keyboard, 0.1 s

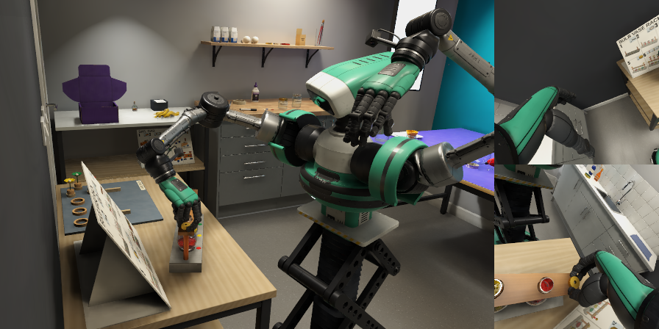R -141 514 976, -1 100 2, 89 1 -45, 18, tips 14 29 124, 24 62 125, 6 63 125, -11 42 56, -22 42 51. L 240 171 720, 0 100 0, 79 0 62, 96, tips 15 12 123, 21 -106 124, 4 -106 125, -13 -107 122, -28 -104 102. Base. Camera 656, 2 32 95, 100 -5 0

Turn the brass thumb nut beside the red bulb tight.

R> d1 e10 x15
